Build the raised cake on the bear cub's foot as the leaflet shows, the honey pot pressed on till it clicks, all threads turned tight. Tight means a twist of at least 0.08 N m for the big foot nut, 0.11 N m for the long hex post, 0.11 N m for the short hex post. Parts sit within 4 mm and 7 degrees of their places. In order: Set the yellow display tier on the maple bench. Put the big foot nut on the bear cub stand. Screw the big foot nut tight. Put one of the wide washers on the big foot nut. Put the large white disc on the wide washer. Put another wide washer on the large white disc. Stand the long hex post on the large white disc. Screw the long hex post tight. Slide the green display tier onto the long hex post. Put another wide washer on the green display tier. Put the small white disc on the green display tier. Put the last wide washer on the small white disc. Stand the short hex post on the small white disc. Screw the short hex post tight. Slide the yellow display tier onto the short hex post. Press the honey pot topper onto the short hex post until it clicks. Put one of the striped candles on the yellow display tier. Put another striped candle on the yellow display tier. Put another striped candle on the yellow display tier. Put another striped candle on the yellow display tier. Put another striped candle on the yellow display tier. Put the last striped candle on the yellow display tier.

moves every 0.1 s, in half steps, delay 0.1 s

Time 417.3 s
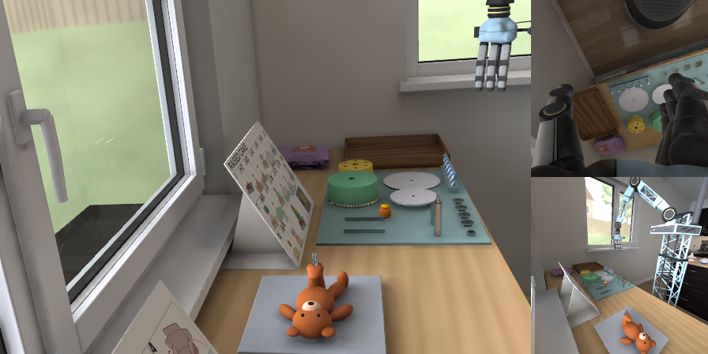C518 R662573664500600499449500414153t500408676i530590678m500590678r470590678e687395630

hold
R486498503500504500500t500503500i500497500m500497500r500497500
R466494507500510500500t500507500i500493500m500493500r500493500
R437490514500516500500t500510500i500490500m500490500r500490500
R410486522500522500500t500511499i500490499m500490499r500490499
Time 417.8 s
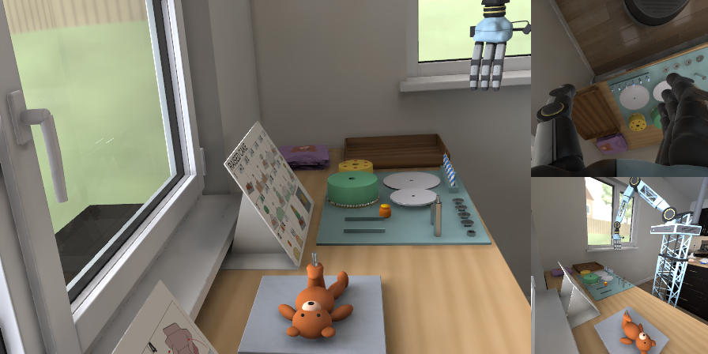C518 R656572666500600499444500417146t500414677i530583679m500583679r470583679e683396629

R394482526500528500500t500509499i500490499m500490499r500490499
R390482526500530500500t500508500i500496500m500496500r500496500
R390482526501530502500t500505500i500496500m500496500r500496500
R390482526501530502500t500502502i500496501m500496501r500496501
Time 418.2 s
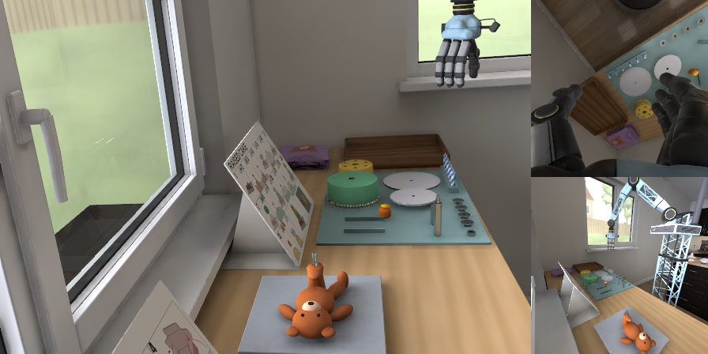C518 R633568671500600499428500431128t500424676i530575678m500575678r470575678e670399626

R390482526500530500500t500496500i500498500m500498500r500498500
R390482526500528500500t500499499
R388482526501528502500t500502500i500499500m500499500r500499500e434528478
R390482526501528502500t500513501i500494501m500494501r500494501e434532480
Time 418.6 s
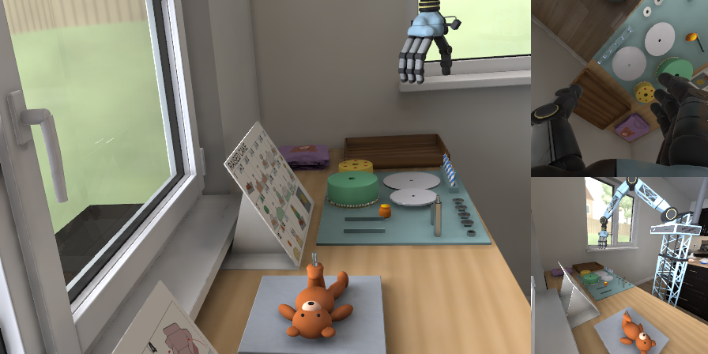C518 R610564677500600499415500448126t500423676i530572678m500572678r470572678e657404622

R390482526501530502500t500501500i500501500m500501500r500501500
R390482526501530502500t500500499i500501500m500501500r500501500
R390482526501528502500i500503499m500503499r500503499
R390482526502528499500
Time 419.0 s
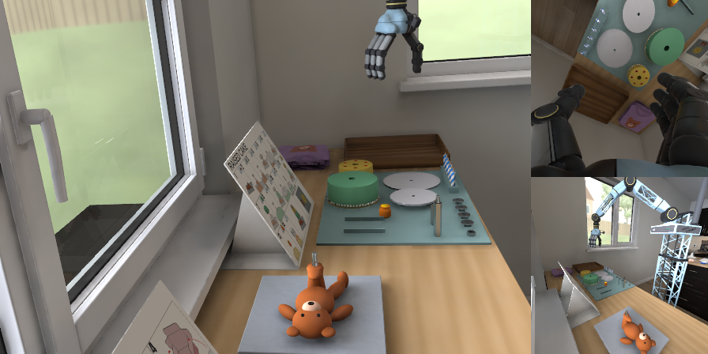C518 R587561682500600499405499468123t500426676i530572678m500572678r470572678e645413619

R391482527502530499500
R390482526501530502500
R408486523501524502500
R429490517501518502500
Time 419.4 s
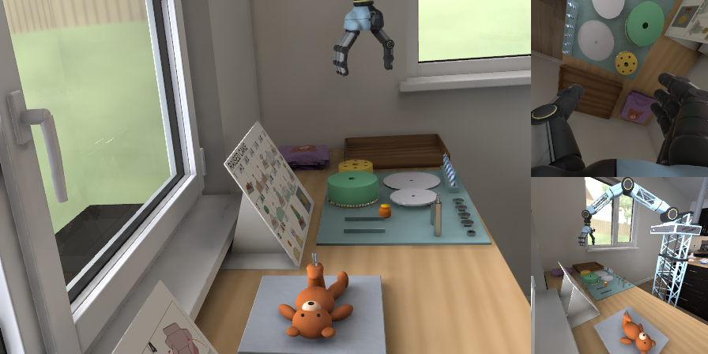C518 R565557687500600499401500488124t500426676i530572678m500572678r470572678e634426617

R459494510503510501500
R482496505
R498498501501502502500
hold
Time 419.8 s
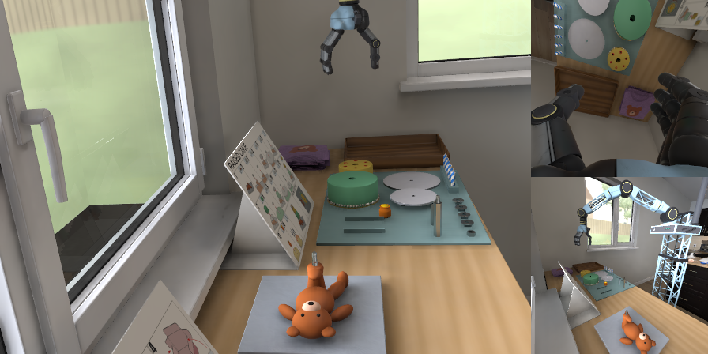C518 R560556688500600500400500493124t500426676i530572678m500572678r470572678e631430617

hold
R500500500
hold
hold
hold
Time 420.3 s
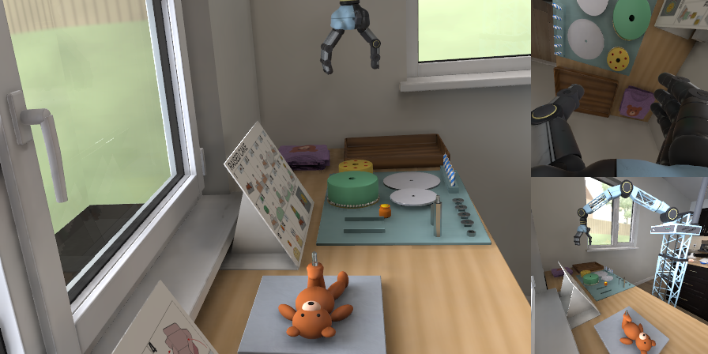C518 R560556688499600500400499493124t500426676i530572678m500572678r470572678e631430617

hold
R500502500
R500508500e497510497
R500518500e499518496
R499526498e499528498
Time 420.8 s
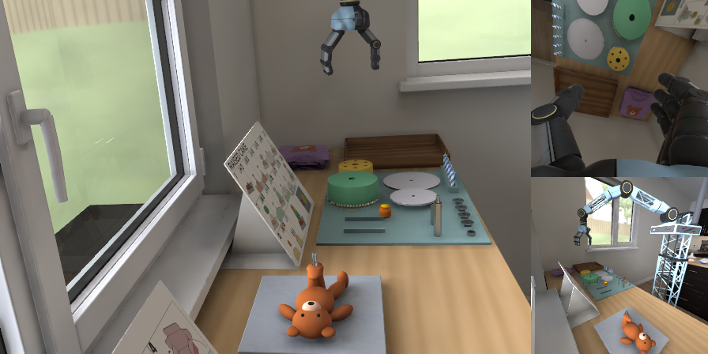C518 R560558688499600500400499493124t500426676i530572678m500572678r470572678e631432616

R500532500e500534500
R502542499e500542500
R500550500e498548501
R500558500e499552503
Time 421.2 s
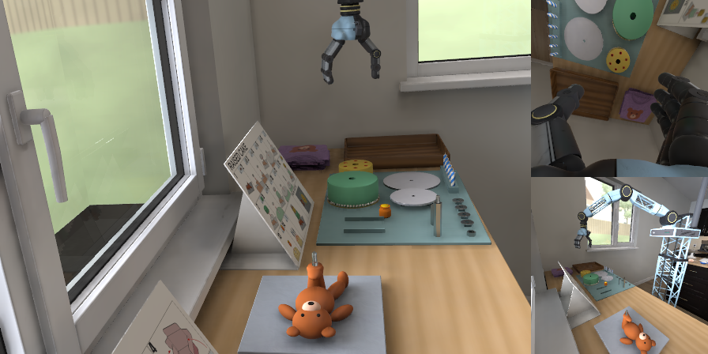C518 R560567688499600500400499493124t500426676i530572678m500572678r470572678e631440616

R500550500e499548503
R500544500e500544500
R500538500e499540498
R500542500e500542500
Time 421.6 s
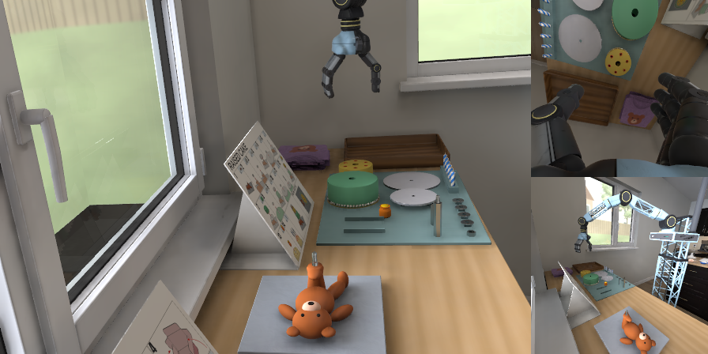C518 R560577688499600500400499493124t500426676i530572678m500572678r470572678e631449617

R500540500e500540500
R500540500e500540500
R500536500e500538500
R502538499e500540500
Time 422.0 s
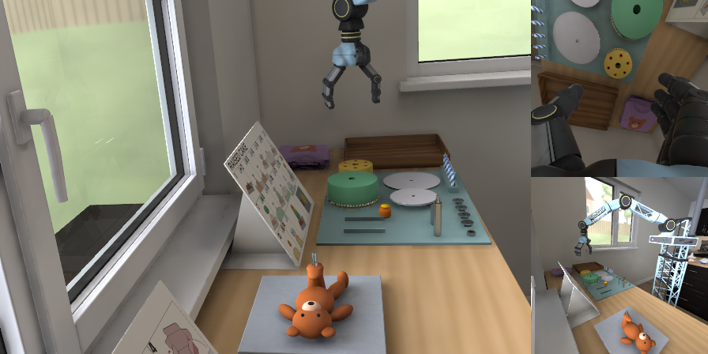C518 R560585688499600500400499493124t500426676i530572678m500572678r470572678e631458617

R500542500e500542500
R500544500e500544500
R500542500e500542500
R502540499e502540499
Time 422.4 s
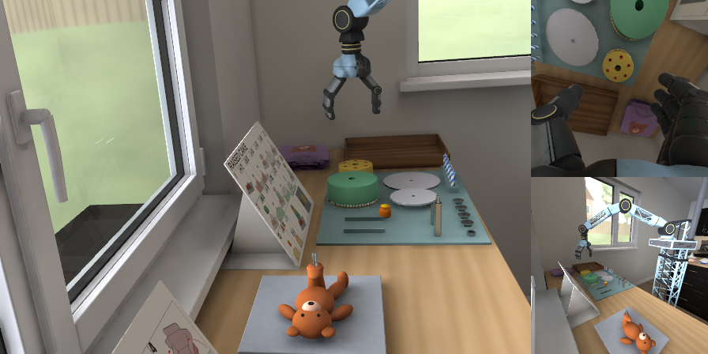C518 R560594688499600500400499493124t500426676i530572678m500572678r470572678e631467617

R500542500e500542500
R500542500e500542500
R500540500e500542500
R500544500e500544500
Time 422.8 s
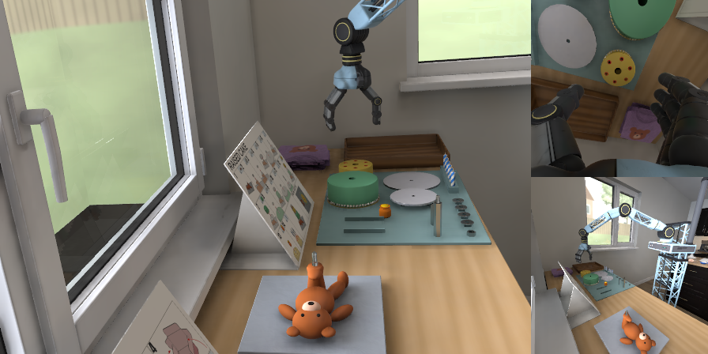C518 R560603688499600500400499493124t500426676i530572678m500572678r470572678e631475617

R500542500e500544500
R500544500e500542500
R500540500e500540500
R502540499e500540500
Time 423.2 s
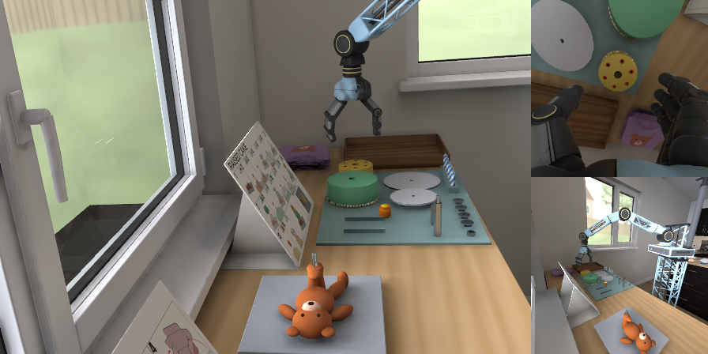C518 R560612688499600500400499493124t500426676i530572678m500572678r470572678e631484617

R500542500e500542500
R500542500e500542500
R500538500e500540500
R500538500e500540500
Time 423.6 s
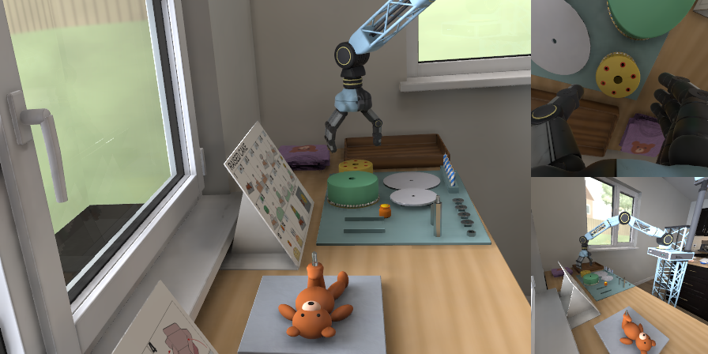C518 R560620688499600500400499493124t500426676i530572678m500572678r470572678e631493617

R500540500e500540500
R500538500e500538500
R500530500e502534499
R502520499e503526497
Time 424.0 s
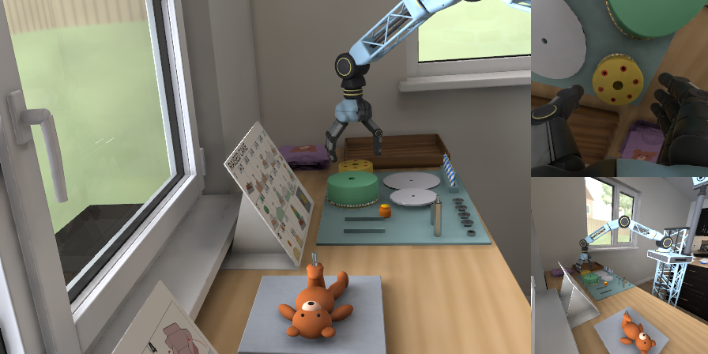C518 R560627688499600500400499493124t500426676i530572678m500572678r470572678e631500617

R502510499
hold
hold
hold
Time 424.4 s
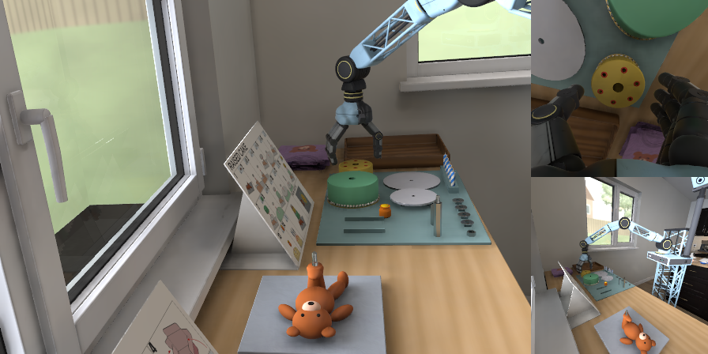C518 R560629688499600500400499493124t500426676i530572678m500572678r470572678e631502616

hold
hold
R501516504
R502534506
R502544506
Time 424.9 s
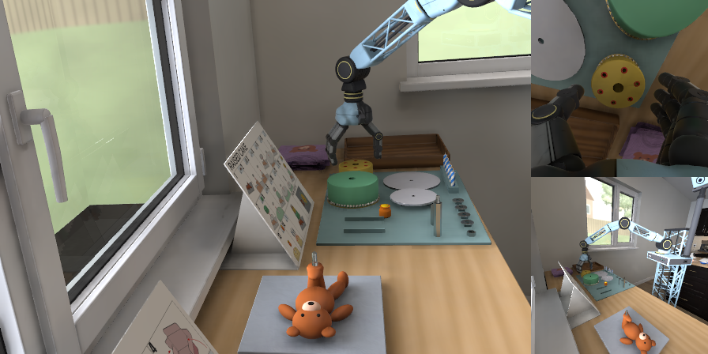C518 R560631688499600500400499493124t500426676i530572678m500572678r470572678e631504617

R499540503
R500528500
R502520499
R500508500
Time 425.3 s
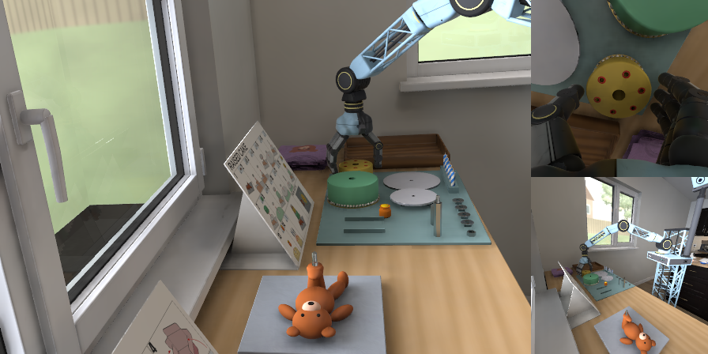C518 R560638689500600500400500493124t500426676i530572678m500572678r470572678e630509618

hold
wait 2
Rt500504500i500498500m500498500r500498500
Rt500507500i500494500m500494500r500494500
Rt500510500i500491500m500491500r500491500
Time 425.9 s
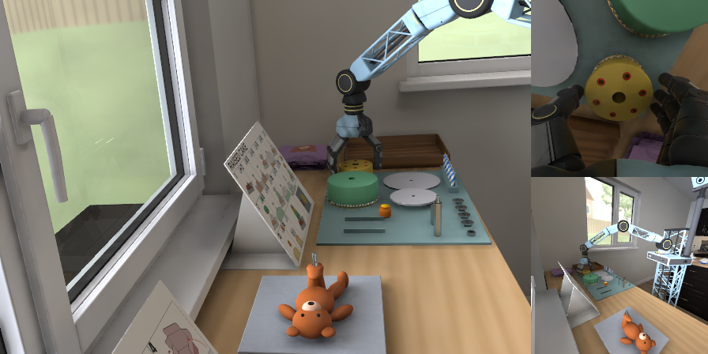C518 R560639689499600500400499493121t500427676i530572678m500572678r470572678e630509618

Rt500510500i500489500m500489500r500489500
Rt500503500i500489500m500489500r500489500
R500500500t500497500i500499500m500499500r500499500
Rt500503501i500500501m500496501r500500501
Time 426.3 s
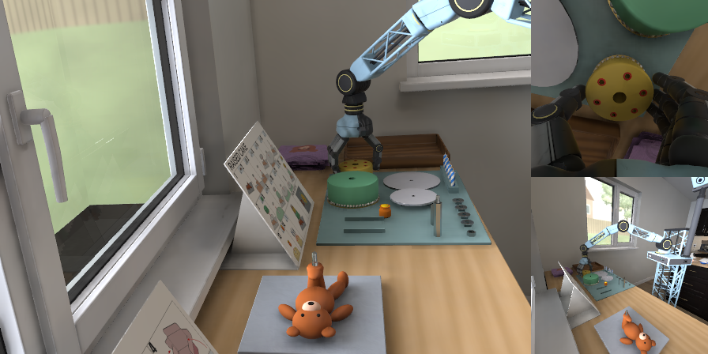C518 R560639689499600500400499493109t500432676i530559678m500564678r470559678e630509618

Rt500510502i500499501m500494501r500499501
Rt500513502i500496501m500492501r500496501
Rt500515500i500491500m500488500r500491500
Rm500486500
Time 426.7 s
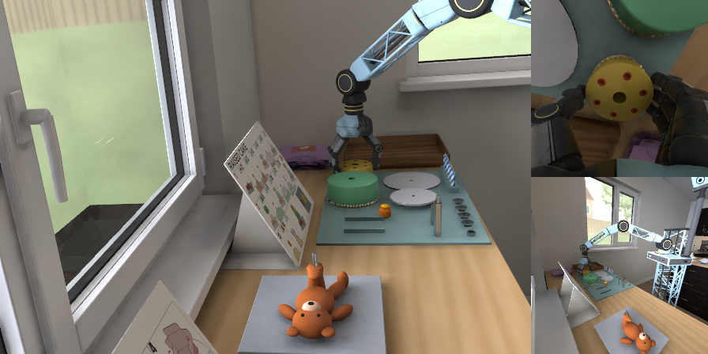C518 R560639689500600500400500493107t500434677i530559679m500565678r470559679e630509618

Rt500514499i500493499m500485500
hold
R500498500t500515500i500495500
R500486500m500487500
R501470497
R500442489500502500500
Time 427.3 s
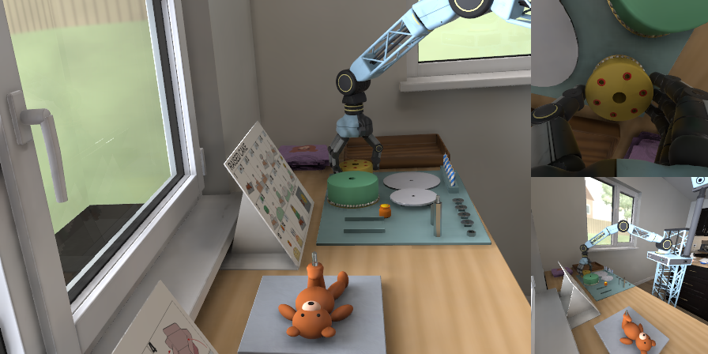C518 R560637689499600500400499493107t500434676i530557678m500563678r470557678e630507618

R498422477500506500500
R496414456500514500500
R497422437499520498500
R495450414499528498500
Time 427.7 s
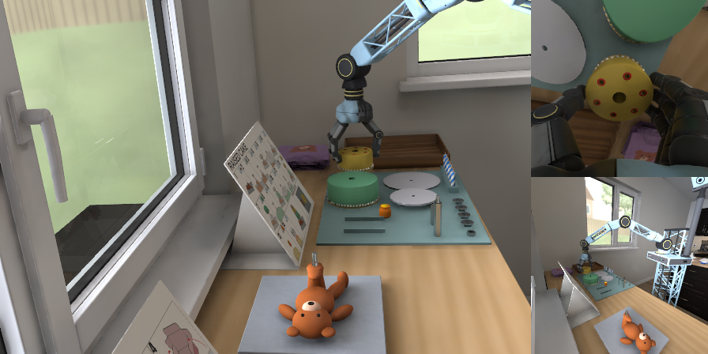C518 R560622683499600500400499500107t500434676i530557678m500563678r470557678e632492610

R491478400499532498500
R490496390497534499500
R492498391497536499500
R494498391500536500500
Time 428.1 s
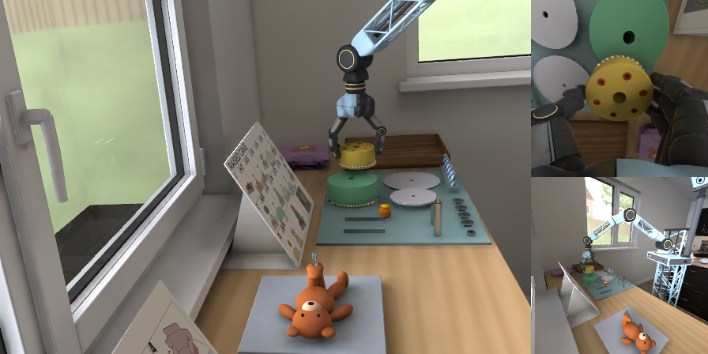C518 R558618662499600500403499523107t500434676i530557678m500563678r470557678e629481596

R492498390500536500500
R490498390499534498500e480470422
R492500391497534499500e482474421
R492500391498534501500e485474422
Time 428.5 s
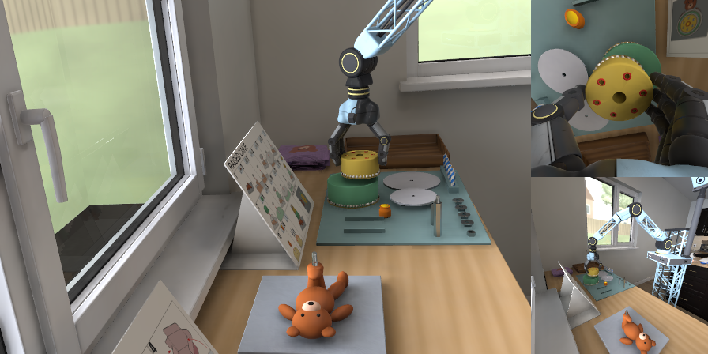C518 R557618640499600501412499547107t500434676i530557678m500563678r470557678e626474580

R494500391499536498500e487476423
R492498391499536498500e490480424
R492500391499534498500
R492506391500534500500
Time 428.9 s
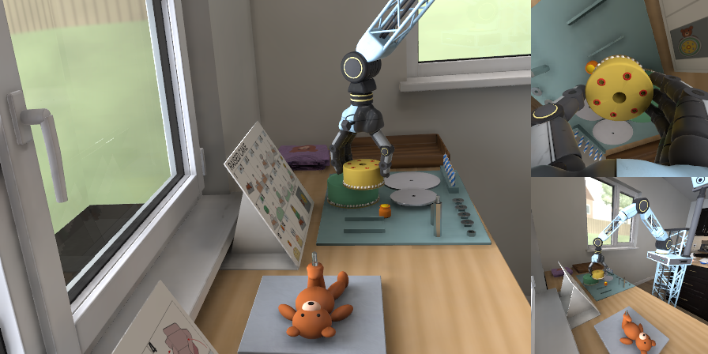C518 R556618617500600501427499569107t500434676i530557678m500563678r470557678e624470564

R490510392500534500500
R492520391497534499500
R491522394497534499500
R494524395499534498500
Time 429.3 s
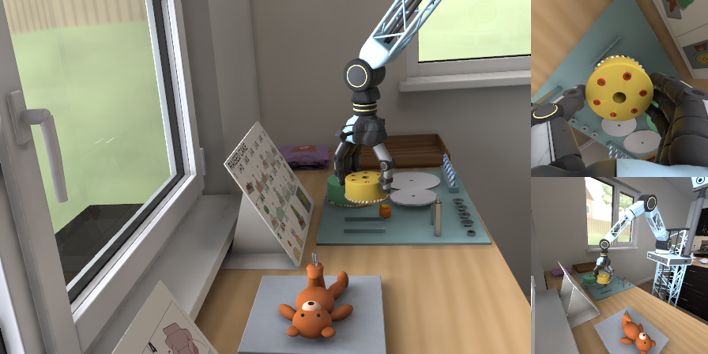C518 R554621595500600500447500585107t500434676i530557678m500563678r470557678e622469549

R493524393500532500500
R493526393500534500500
R494524395500534500500
R491524394500534500500e493516415
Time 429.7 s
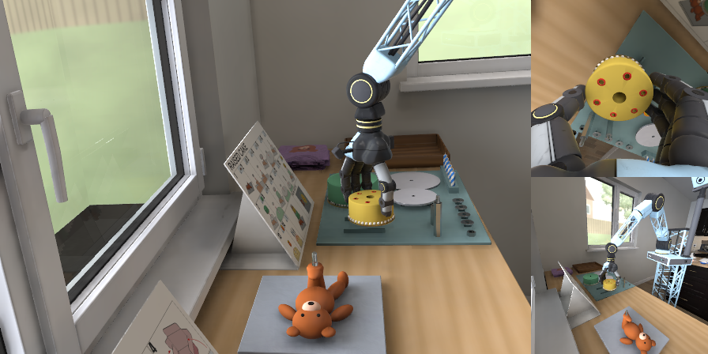C518 R553627573500600501469500595107t500434676i530557678m500563678r470557678e620471533

R493524393500534500500e495518416
R494528397498532501500e495520420
R494530406498530501500e497522431
R496536435500520500500e491526454
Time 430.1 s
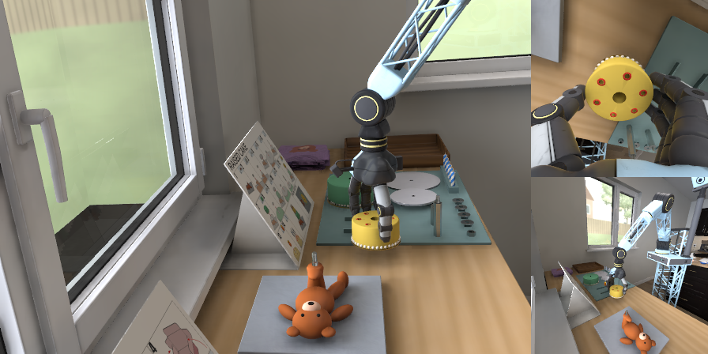C518 R552632552500600500493500600107t500434676i530557678m500563678r470557678e619476517

R497538465500510500500
R498528490
R500518500
R500512500
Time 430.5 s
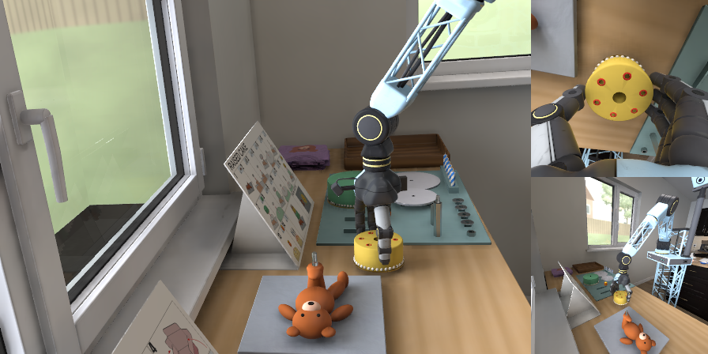C518 R551639545501600501500499600107t500434676i530557678m500563678r470557678e617480514

R502510499
R501506502500502500500
hold
hold
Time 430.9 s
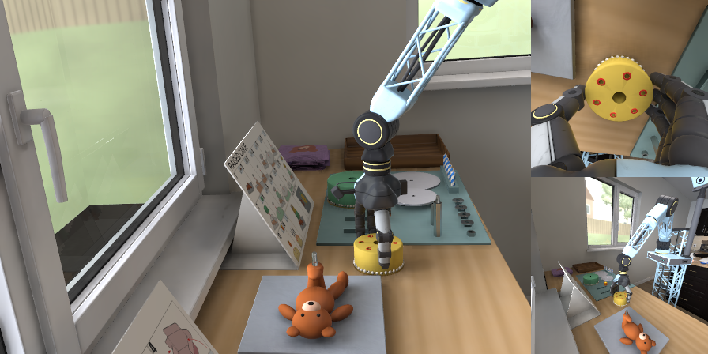C518 R551641545500600501501499600107t500434676i530557678m500563677r470556678e616481514

R503506501t500511501i500496500m500490501r500497500
Rt500504500i500499500m500497500r500499500
Rt500499500i500501500m500501500r500501500
hold
Rt500499500i500501500m500501500r500501500
